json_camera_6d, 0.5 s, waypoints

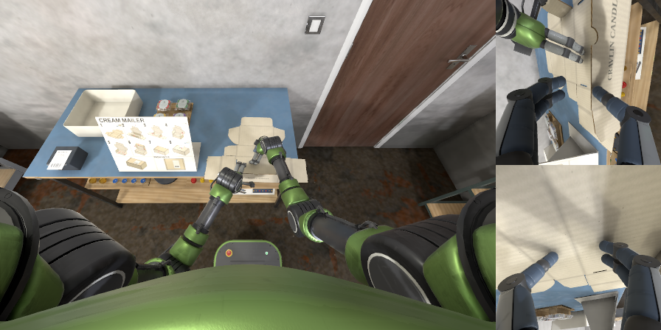R 34 -51 1019, -37 42 83, -18 84 -51, 62, tips 0 -39 144, 12 38 146, -12 42 147. L -32 29 885, 20 -39 90, -15 89 42, 39, tips 0 30 145, 12 -27 146, -12 -27 146. Base. Head 0 62. Camera 1696, 0 -47 -88
{"right": {"position": [0.034, -0.051, 1.019], "rotation": [0.911, 0.339, 0.235, -0.181, 0.840, -0.511], "gripper": 0.062, "thumb": [0.000, -0.039, 0.144], "index": [0.012, 0.038, 0.146], "middle": [-0.012, 0.042, 0.147]}, "left": {"position": [-0.032, 0.029, 0.885], "rotation": [0.969, 0.217, -0.117, -0.149, 0.893, 0.424], "gripper": 0.039, "thumb": [0.000, 0.030, 0.145], "index": [0.012, -0.027, 0.146], "middle": [-0.012, -0.027, 0.146]}, "base": [0.000, 0.000, 0.000], "head": [0.001, 1.081]}

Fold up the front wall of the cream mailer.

{"right": {"position": [0.034, -0.041, 1.027], "rotation": [0.910, 0.345, 0.229, -0.181, 0.829, -0.529], "gripper": 0.069, "thumb": [0.000, -0.043, 0.146], "index": [0.012, 0.042, 0.147], "middle": [-0.012, 0.042, 0.147]}, "left": {"position": [-0.063, 0.083, 0.871], "rotation": [0.939, -0.090, -0.331, 0.187, 0.944, 0.272], "gripper": 0.036, "thumb": [0.000, 0.027, 0.146], "index": [0.012, -0.026, 0.147], "middle": [-0.012, -0.026, 0.147]}, "base": [0.000, 0.000, 0.000], "head": [0.000, 1.081]}
